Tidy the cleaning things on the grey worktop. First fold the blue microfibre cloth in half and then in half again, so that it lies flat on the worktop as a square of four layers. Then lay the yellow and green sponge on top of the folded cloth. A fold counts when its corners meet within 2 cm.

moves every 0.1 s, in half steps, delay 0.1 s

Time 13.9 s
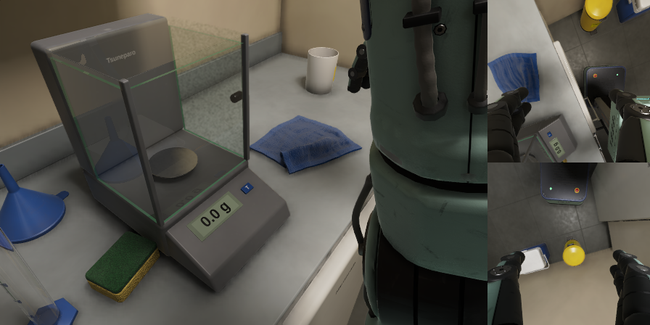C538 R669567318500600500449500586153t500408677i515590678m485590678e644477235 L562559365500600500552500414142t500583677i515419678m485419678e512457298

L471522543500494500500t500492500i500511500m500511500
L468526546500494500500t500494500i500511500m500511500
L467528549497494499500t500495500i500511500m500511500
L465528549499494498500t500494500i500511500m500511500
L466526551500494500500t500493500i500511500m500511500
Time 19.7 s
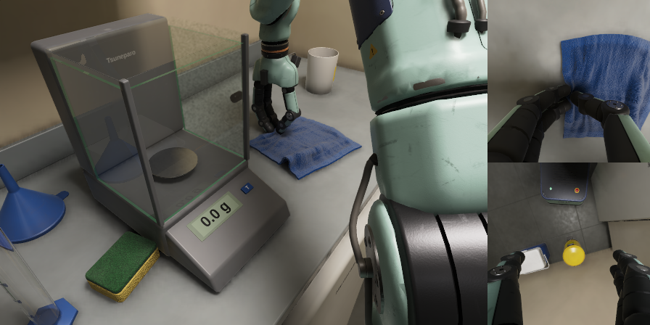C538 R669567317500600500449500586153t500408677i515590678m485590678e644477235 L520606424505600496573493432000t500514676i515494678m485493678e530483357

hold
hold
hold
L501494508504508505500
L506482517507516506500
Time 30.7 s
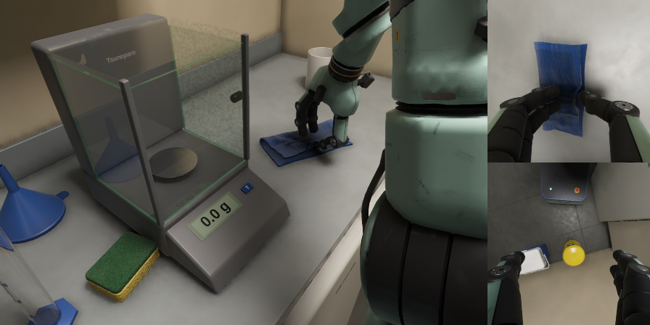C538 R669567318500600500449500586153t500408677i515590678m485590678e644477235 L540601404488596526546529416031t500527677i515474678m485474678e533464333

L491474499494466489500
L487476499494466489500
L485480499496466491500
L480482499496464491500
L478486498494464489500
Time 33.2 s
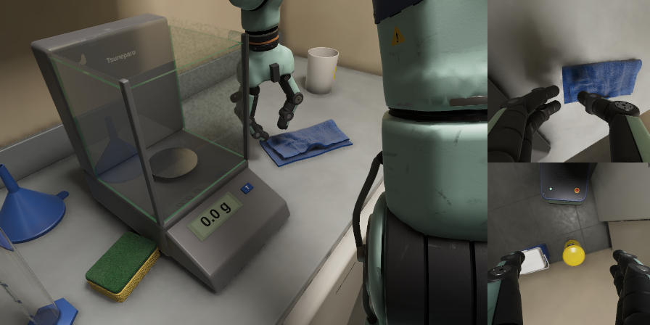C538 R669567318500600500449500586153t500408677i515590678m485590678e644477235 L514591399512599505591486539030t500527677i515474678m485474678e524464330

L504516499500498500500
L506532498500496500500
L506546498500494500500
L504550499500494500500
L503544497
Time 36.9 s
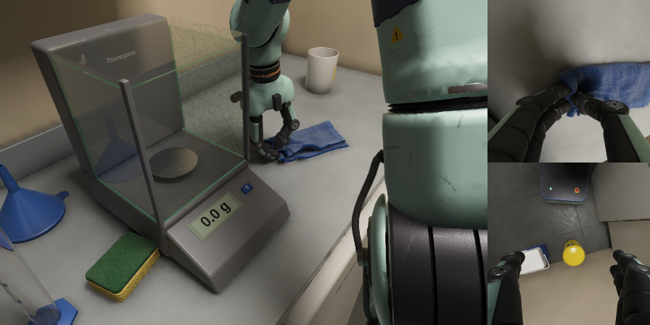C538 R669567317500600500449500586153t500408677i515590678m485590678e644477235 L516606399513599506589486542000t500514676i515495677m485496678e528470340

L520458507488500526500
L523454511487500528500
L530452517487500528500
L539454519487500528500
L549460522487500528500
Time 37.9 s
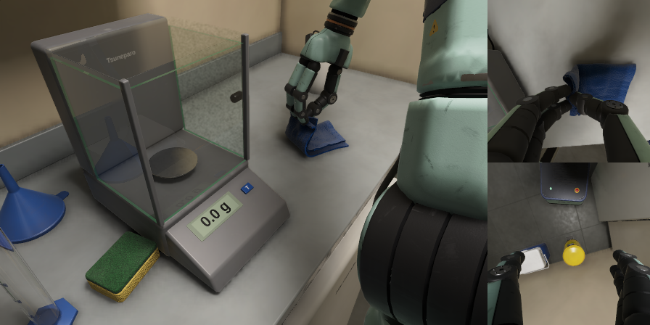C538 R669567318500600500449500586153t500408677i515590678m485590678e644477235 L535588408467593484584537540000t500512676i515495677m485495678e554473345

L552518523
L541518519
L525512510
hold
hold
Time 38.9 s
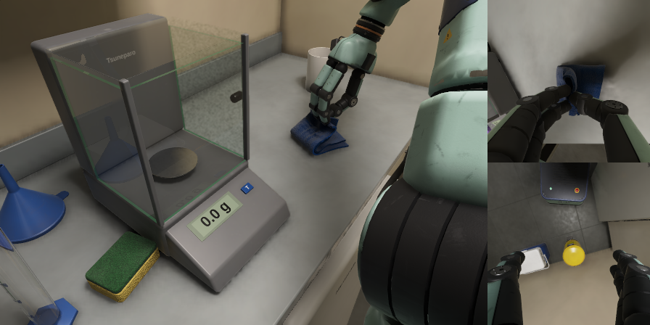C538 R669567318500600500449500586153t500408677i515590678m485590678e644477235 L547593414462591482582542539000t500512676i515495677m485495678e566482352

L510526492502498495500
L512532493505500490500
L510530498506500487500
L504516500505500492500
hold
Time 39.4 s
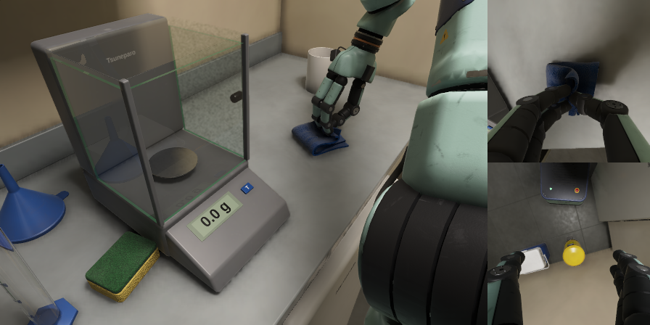C538 R669567318500600500449500586153t500408677i515590678m485590678e644477235 L549600413469594485585535541000t500512676i515495677m485495678e564481352

hold
hold
Lt500475487i500518491m500520489
Lt500485491i500509494m500511493
Lt500502498i500491499m500492498
Lt500515501i500479501m500480500
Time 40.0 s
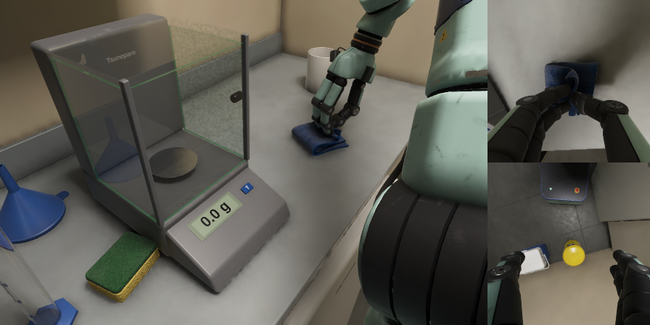C538 R669567318500600500449500586153t500408677i515590678m485590678e644477235 L549599413469594486585534541000t500512675i515494677m485494677e564481352

Lt500518502i500477502m500477501
Lt500517502i500481501m500479501
Lt500507500i500492500m500491500
Lt500501500i500498500m500498500
Lt500499500i500501500
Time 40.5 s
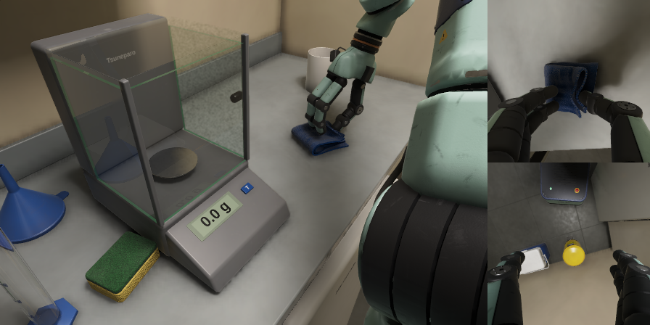C538 R669567318500600500449500586153t500408677i515590678m485590678e644477235 L549599413469594486585534541035t500529676i515472678m485472678e564481352

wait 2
L501482497499500498500
L501462491501500497500
L505446473502500495500
L508442454502500495500
L515452437502500495500
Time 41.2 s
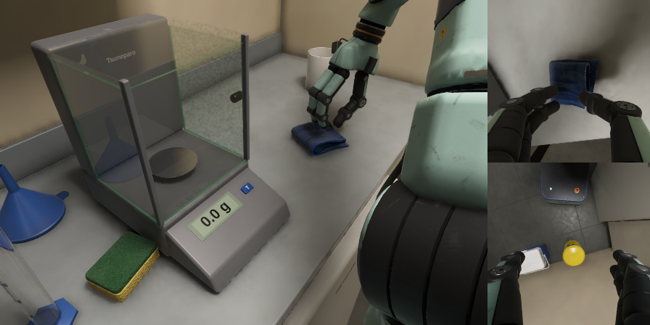C538 R669567318500600500449500586153t500408677i515590678m485590678e644477235 L550593410471595486585532541035t500529676i515472678m485472678e560476347

L516468428500500496500
L514482439500500496500
L510490458
L504496477
L502498493
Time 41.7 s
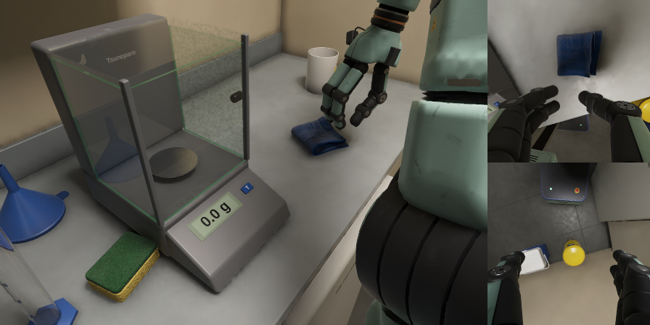C538 R669567317500600500449500586153t500408677i515590678m485590678e644477235 L554584395475596489587527541035t500529676i515472678m485472678e549465334

hold
hold
hold
Le486500503
hold
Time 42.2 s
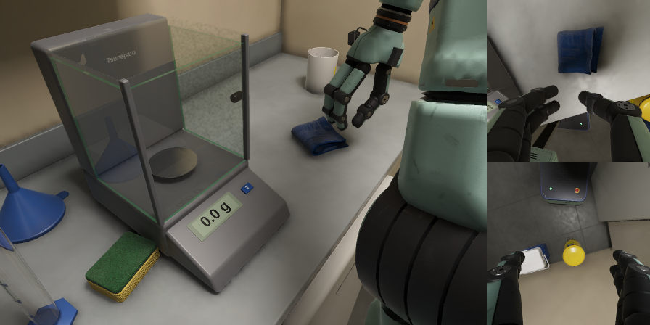C538 R669567318500600500449500586153t500408677i515590678m485590678e644477235 L554584394475596488587528541035t500529676i515472678m485472678e549465334

Le479502506
hold
Le481502505
hold
Le481502505
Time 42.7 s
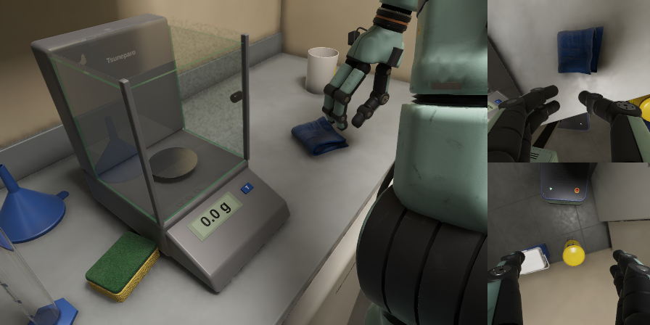C538 R669567318500600500449500586153t500408677i515590678m485590678e644477235 L554584394475596488587528541035t500529676i515472678m485472678e544466335

hold
Le482502504
hold
Le484502504
hold
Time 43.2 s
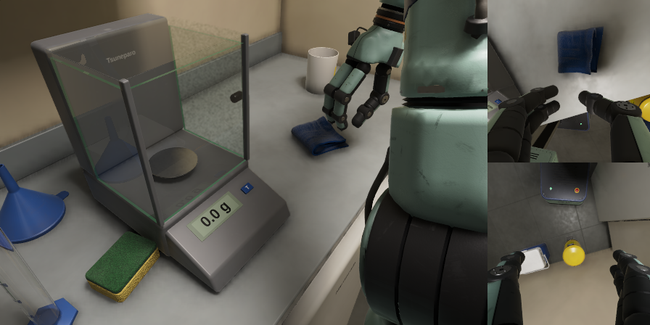C538 R669567318500600500449500586153t500408677i515590678m485590678e644477235 L554584394475596488587528541035t500529676i515472678m485472678e540466337

Le484502504
hold
Le484502504
hold
Le486502503
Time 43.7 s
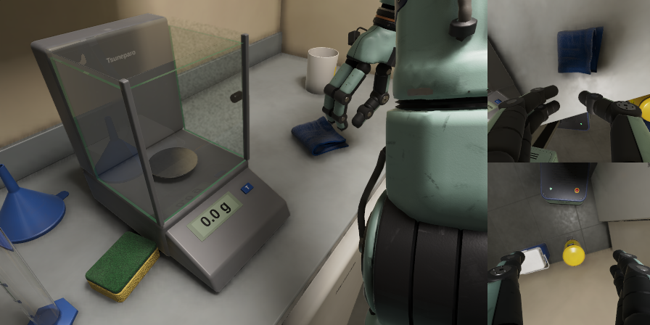C538 R669567318500600500449500586153t500408677i515590678m485590678e644477235 L554584394475596488587528541035t500529676i515472678m485472678e537467338

hold
Le486504503
hold
Le486502503
hold
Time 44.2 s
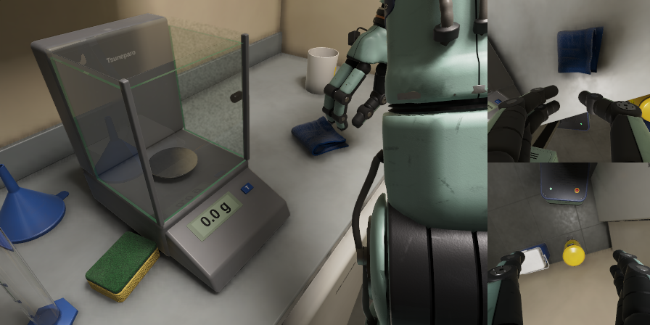C538 R669567318500600500449500586153t500408677i515590678m485590678e644477235 L554584394475596488587528541035t500529676i515472678m485472678e534468339

Le487504505
hold
Le486504503
hold
Le485504506
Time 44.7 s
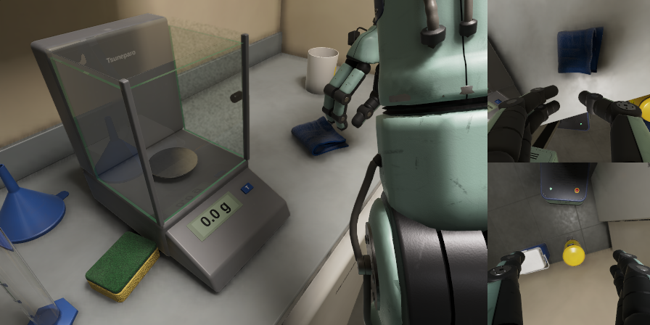C538 R669567318500600500449500586153t500408677i515590678m485590678e644477235 L554584394475596488587528541035t500529676i515472678m485472678e531469340

hold
Le485504506
hold
Le484506504
hold
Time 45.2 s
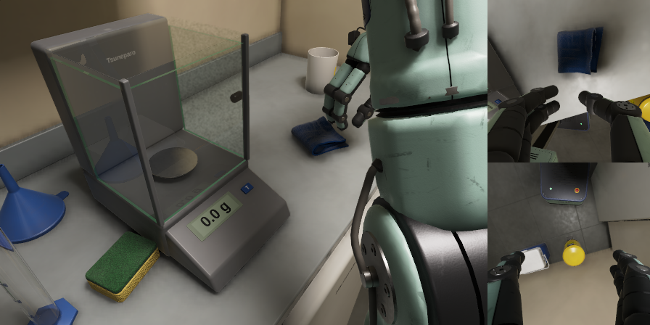C538 R669567318500600500449500586153t500408677i515590678m485590678e644477235 L554584394475596488587528541035t500529676i515472678m485472678e528470341

Le483506506
hold
Le483508506
L499498496500498500500t500503500i500497500m500497500
L490494485501492497500t500506500i500494500m500494500
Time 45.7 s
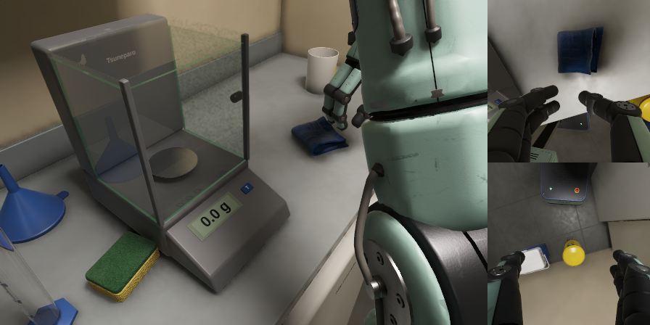C538 R669567318500600500449500586153t500408677i515590678m485590678e644477235 L554584394475596488587528542035t500529676i515472678m485472678e523472343

L484488470505486496500t500510500i500491500m500490500
L474480454507478495500t500511500i500489500m500489500
L468476444508470493500t500512500i500488500m500488500
L462476438509466490500t500512500i500488500m500488500
L460474434509466490500t500512500i500488500m500488500
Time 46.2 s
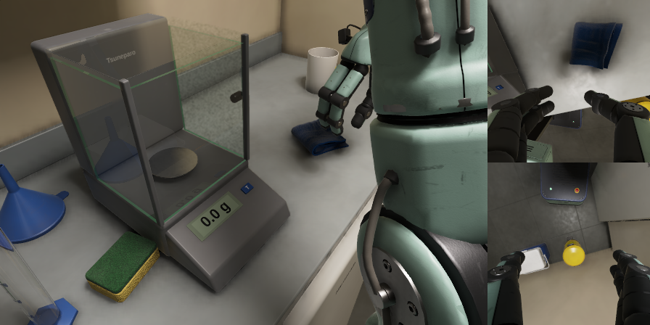C538 R669567318500600500449500586153t500408677i515590678m485590678e644477235 L549581385481597489580522556058t500541676i515461678m485460678e525464329

L460474434507466491500t500510500i500490500m500490500e543458392
L463474435507466491500t500506500e552466395
L461476436508464493500
L462476433508464493500
L460476434507466491500
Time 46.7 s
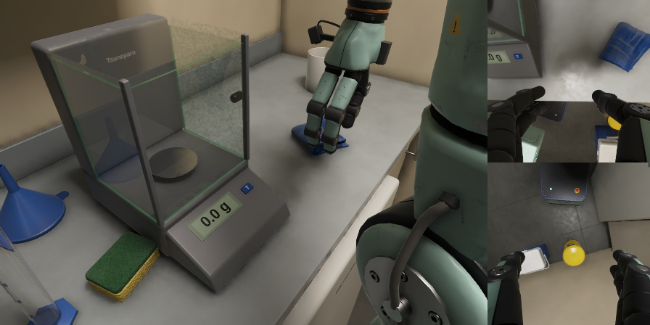C538 R669567318500600500449500586153t500408677i515590678m485590678e644477235 L539574367492599494559510580084t500554677i515448678m485448678e536453300

L458478434507466491500
L453480432506466493500
L450480429505466496500
L444482425502464499500
L438484421498462501500
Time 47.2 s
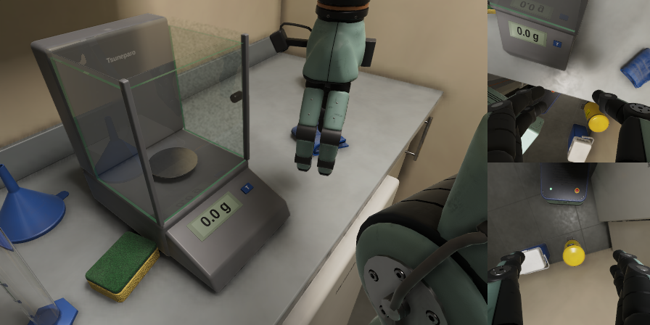C538 R669567318500600500449500586153t500408677i515590678m485590678e644477235 L528568349500600501530499595084t500554677i515447678m485447678e546453275

L436486420498462501500
L434486420498464501500
L431490419496464501500
L431492424496464501500
L435496428496462501500
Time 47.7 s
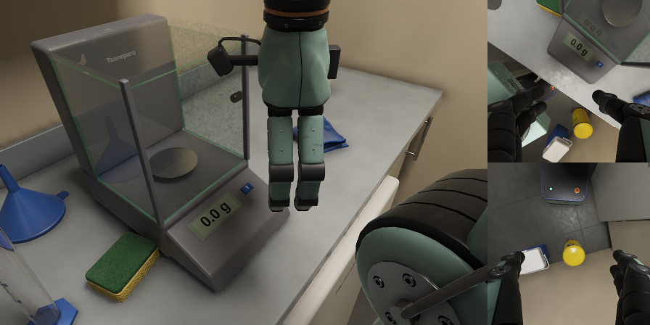C538 R669567317500600500449500586153t500408677i515590678m485590678e644477235 L511565328501600502496498600084t500554677i515447678m485447678e557456262

L441500435494462502500
L446504441494464502500
L449506449497464503500
L448508451497462503500
L444512455496462501500
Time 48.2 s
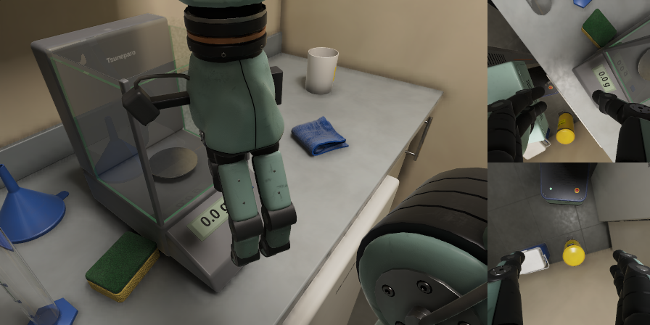C538 R669567318500600500449500586153t500408677i515590678m485590678e644477235 L495565309501600502459499591084t500554677i515447678m485447678e562456268

L441516467496464501500
L437520479498464501500
L436522494501464497500
L438524506502464495500
L440524516504466492500
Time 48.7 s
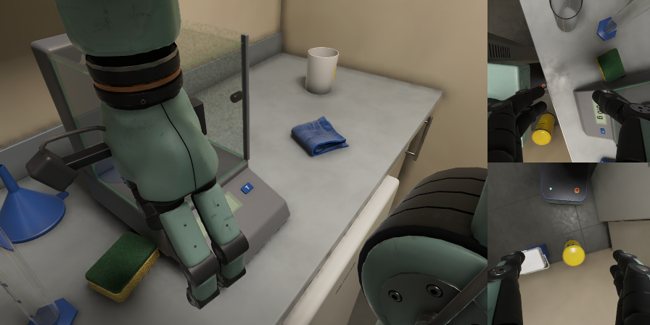C538 R669567317500600500449500586153t500408677i515590678m485590678e644477235 L479570303502600502430500572084t500554677i515447678m485447678e547452284

L443522524506466493500
L449522528508468493500
L457518527508470493500
L467514521505478496500
L478510515504486499500
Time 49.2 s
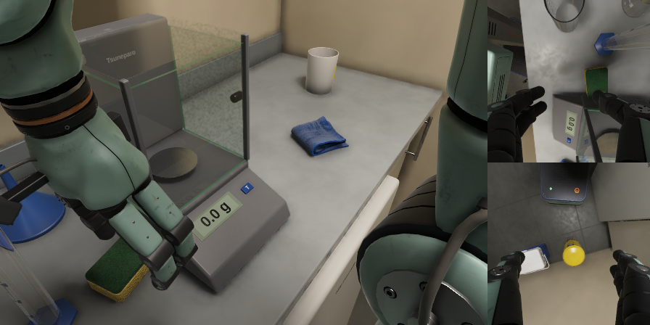C538 R669567318500600500449500586153t500408677i515590678m485590678e644477235 L466576309509599509414503550084t500554677i515447678m485447678e531453296

hold
L498500501
hold
hold
L489512511500496504500t500499500m500501500
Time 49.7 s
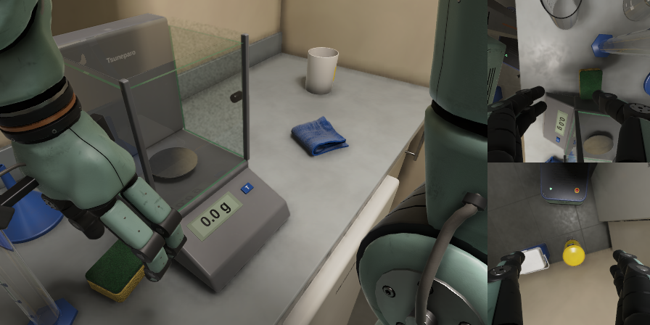C538 R669567318500600500449500586153t500408677i515590678m485590678e644477235 L463577311509599511411503545084t500554677i515447678m485447678e528454300

L475526520500494506500
L463540531500492511500
L456552536499490515500
L460564534501492515500
L469572526500494511500
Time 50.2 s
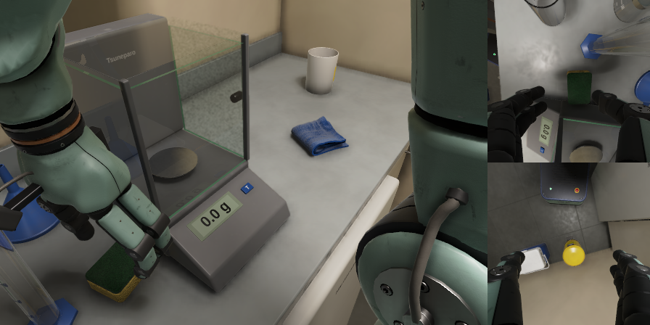C538 R669567318500600500449500586153t500408677i515590678m485590678e644477235 L456585317501599510408497539083t500554677i515447678m485448678e521456307

L482570515500496506500
L492562507
L498546501
L499532498
L500516500
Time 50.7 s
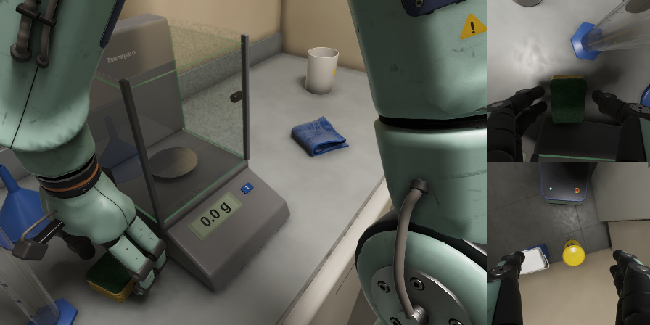C538 R669567318500600500449500586153t500408677i515590678m485590678e644477235 L451602321496599510407492537083t500554677i515447678m485448678e509464321

hold
hold
hold
hold
Lt500496500i500504500m500504500
Lt500493500i500507500m500507500
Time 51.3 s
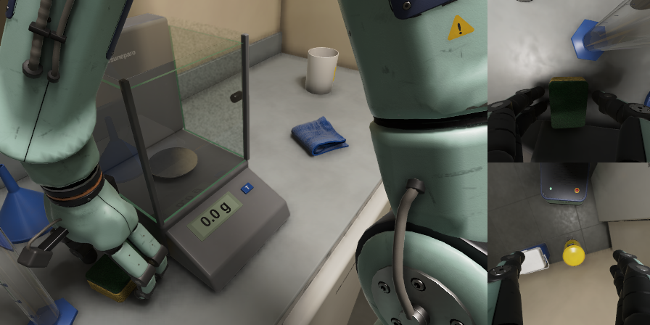C538 R669567318500600500449500586153t500408677i515590678m485590678e644477235 L451604321496599511407492537083t500553677i515447678m485448678e508465323

Lt500490500i500510500m500510500
Lt500489500i500511500m500511500
Lt500489500i500512500m500511500
Lt500494499i500505499m500505499
Lt500483496i500513497m500513497
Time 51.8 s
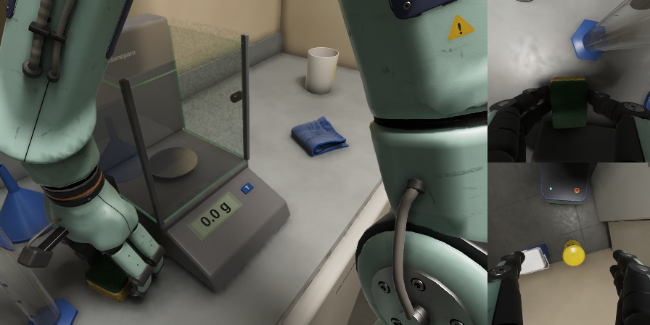C538 R669567318500600500449500586153t500408677i515590678m485590678e644477235 L451604321496599511407492537058t500541677i515460678m485460678e508465323

Lt500473492i500520495m500521495
Li500520496
Lt500481495m500516497
Lt500490498i500510499m500511499
Lt500496500i500505500m500506500
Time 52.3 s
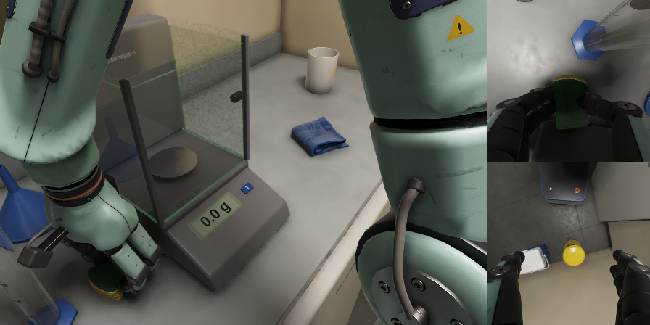C538 R669567318500600500449500586153t500408677i515590678m485590678e644477235 L451604321496599511407492537029t500524673i515473676m485472676e508465323

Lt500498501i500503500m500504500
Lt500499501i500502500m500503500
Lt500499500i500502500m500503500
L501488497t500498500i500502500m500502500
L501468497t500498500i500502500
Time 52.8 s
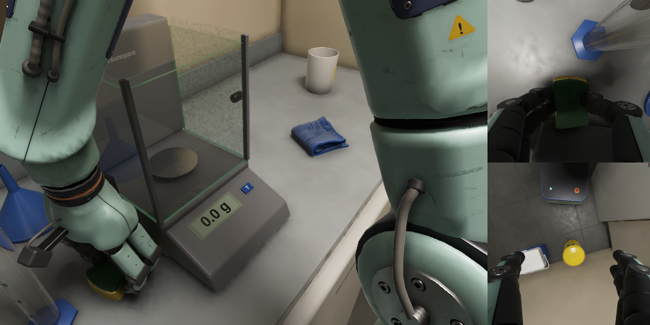C538 R669567318500600500449500586153t500408677i515590678m485590678e644477235 L451604321496599511407492537038t500530676i515470678m485470678e508465323

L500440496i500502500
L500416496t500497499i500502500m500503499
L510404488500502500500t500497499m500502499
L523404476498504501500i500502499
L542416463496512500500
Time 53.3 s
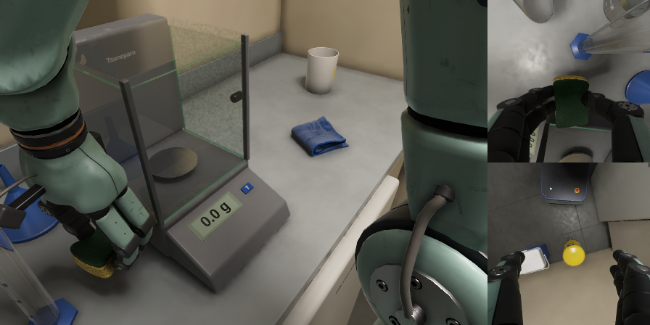C538 R669567318500600500449500586153t500408677i515590678m485590678e644477235 L453584319495599511408491538043t500534677i515469679m485468678e520457308

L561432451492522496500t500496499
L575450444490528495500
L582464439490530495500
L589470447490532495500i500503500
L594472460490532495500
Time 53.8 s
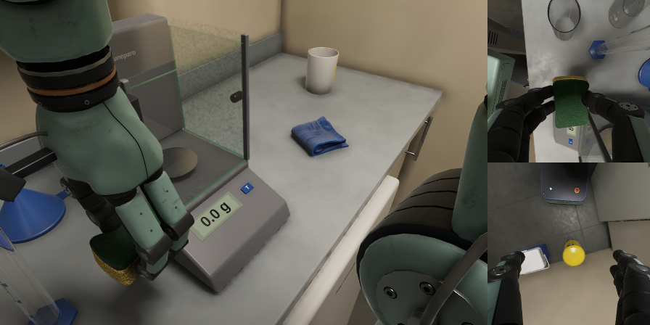C538 R669567318500600500449500586153t500408677i515590678m485590678e644477235 L471569305498600505418496557044t500534677i515468678m485468678e543452285

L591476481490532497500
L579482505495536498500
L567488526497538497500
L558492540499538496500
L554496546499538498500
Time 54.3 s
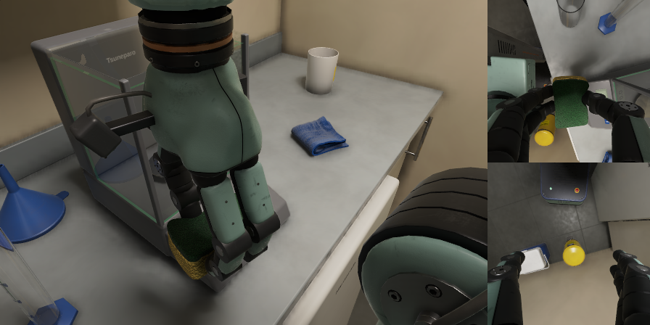C538 R669567317500600500449500586153t500408677i515590678m485590678e644477235 L492563305499600500440500580045t500534677i515467679m485467678e563456268

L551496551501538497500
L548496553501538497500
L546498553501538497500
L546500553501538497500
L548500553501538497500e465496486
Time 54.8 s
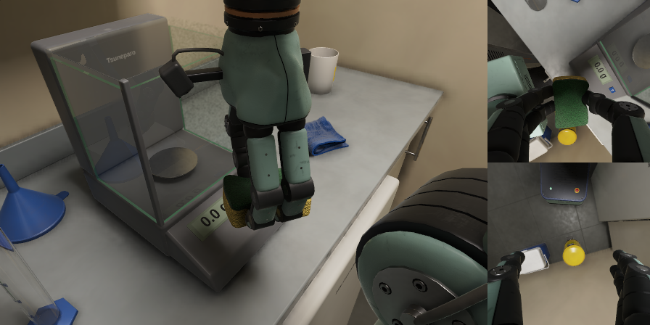C538 R669567318500600500449500586153t500408677i515590678m485590678e644477235 L506562320499600499475500597045t500534677i515467679m485467678e562457261

L549502556501538497500e459494494
L551506562501538497500
L553510568501538497500
L556512569501536497500
L554514569502536499500
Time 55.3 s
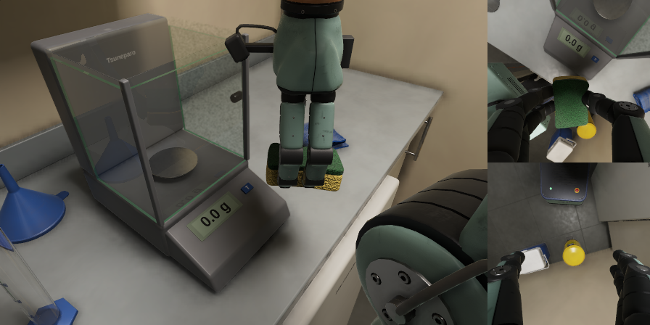C538 R669567318500600500449500586153t500408677i515590678m485590678e644477235 L518564335499600499507501600045t500534677i515467679m485467678e553455263

L551516573504538499500
L547518574503538497500
L544518577501538497500
L541520585501536497500
L538524595502536495500
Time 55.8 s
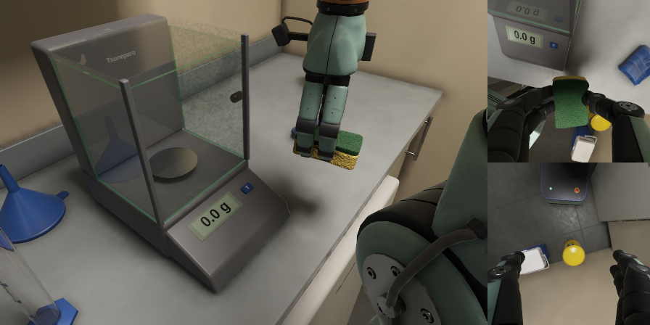C538 R669567318500600500449500586153t500408677i515590678m485590678e644477235 L530568355500600499540501591045t500534677i515467679m485467678e542452278

L531528599502534493500
L526528603501534491500
L522528605504534492500
L522528605504536492500
L520528604502536493500
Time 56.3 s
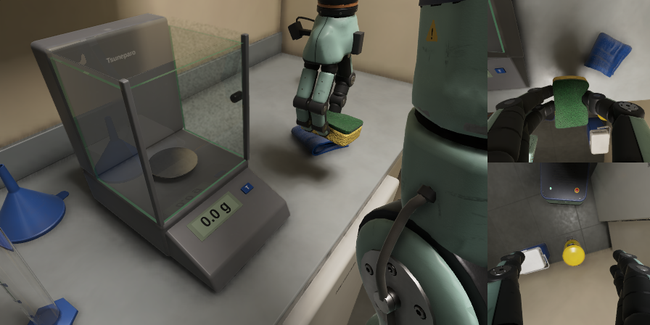C538 R669567318500600500449500586153t500408677i515590678m485590678e644477235 L538575382505600499567498574045t500534677i515467679m485467678e529455307

L520530606502534493500
L519530602502532493500
L519526595502532495500
L515522580502526495500
L512516560502520495500
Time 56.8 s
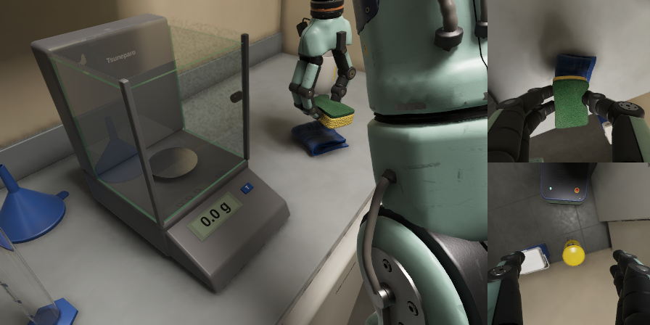C538 R669567318500600500449500586153t500408677i515590678m485590678e644477235 L543582409510599496587494550045t500534677i515467679m485467678e521467334

L506510534503512497500
L500502513
L499500503
hold
hold
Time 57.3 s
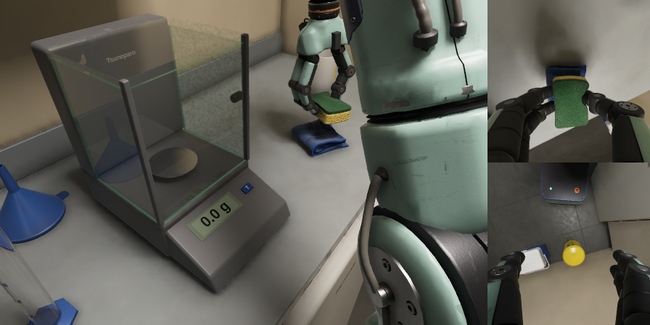C538 R669567317500600500449500586153t500408677i515590678m485590678e644477235 L544584415511599496590491543045t500534677i515467679m485467678e520472342

L499510498
L499524498
L500540500
L500546500
L502542499
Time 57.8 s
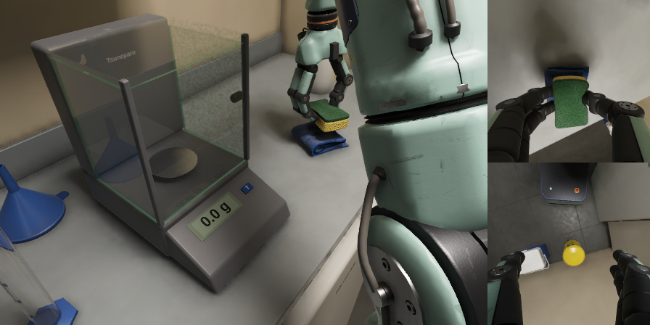C538 R669567318500600500449500586153t500408677i515590678m485590678e644477235 L544591415511599496590491543045t500534677i515467679m485467678e519474344

L500530500
L499522498
L499520498
L500514500
hold
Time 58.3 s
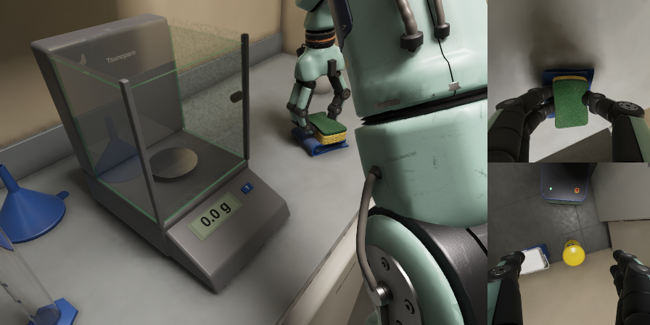C538 R669567318500600500449500586153t500408677i515590678m485590678e644477235 L544598415511599496590491543045t500534677i515467679m485467678e519477347

hold
hold
Lt500499500i500501500m500501500
Lt500508500i500492500m500492500
Lt500516500i500484500m500483500
Lt500517499i500483499m500483499
